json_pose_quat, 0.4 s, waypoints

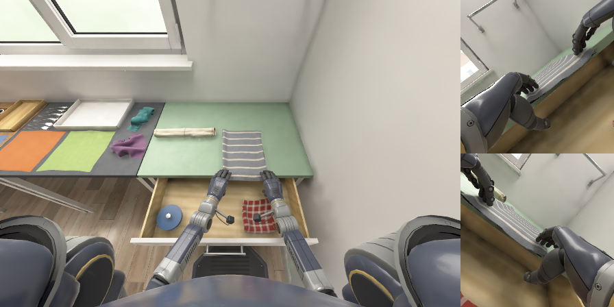R 431 -165 791, 63 9 -77, 76 10 64, 76, tips 15 2 124, 21 92 125, 4 92 125, -12 93 122, -28 94 107. L 433 18 792, 60 -23 -77, -72 26 -64, 76, tips 15 -2 124, 21 -92 125, 4 -92 126, -12 -93 121, -28 -94 108. Base. Head 0 54. Camera 104 0 1497, 58 0 -81, 0 -100 0
{"right": {"position": [0.431, -0.165, 0.791], "rotation": [0.223, 0.618, 0.709, 0.258], "gripper": 0.076, "thumb": [0.015, 0.002, 0.124], "index": [0.021, 0.092, 0.125], "middle": [0.004, 0.092, 0.125], "ring": [-0.012, 0.093, 0.122], "little": [-0.028, 0.094, 0.107]}, "left": {"position": [0.433, 0.018, 0.792], "rotation": [0.193, -0.537, 0.771, -0.282], "gripper": 0.076, "thumb": [0.015, -0.002, 0.124], "index": [0.021, -0.092, 0.125], "middle": [0.004, -0.092, 0.126], "ring": [-0.012, -0.093, 0.121], "little": [-0.028, -0.094, 0.108]}, "base": [0.000, 0.000, 0.000], "head": [0.000, 0.948]}

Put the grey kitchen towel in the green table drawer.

{"right": {"position": [0.430, -0.165, 0.785], "rotation": [0.230, 0.617, 0.706, 0.261], "gripper": 0.070, "thumb": [0.015, 0.006, 0.124], "index": [0.021, 0.089, 0.125], "middle": [0.004, 0.091, 0.125], "ring": [-0.012, 0.088, 0.122], "little": [-0.028, 0.090, 0.109]}, "left": {"position": [0.433, 0.018, 0.786], "rotation": [0.197, -0.539, 0.769, -0.283], "gripper": 0.069, "thumb": [0.015, -0.006, 0.124], "index": [0.021, -0.089, 0.125], "middle": [0.004, -0.090, 0.126], "ring": [-0.012, -0.088, 0.121], "little": [-0.028, -0.090, 0.109]}}
